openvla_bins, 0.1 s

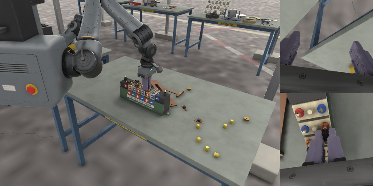R 36 -32 1075, 0 85 52, -62 41 -67, 12. L -385 -347 1483, 1 61 79, -100 -3 4, 94. Base. Camera 660, 1 -85 -52

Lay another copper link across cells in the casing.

128 128 128 128 128 128 73 128 128 128 128 128 128 255 128 128 128
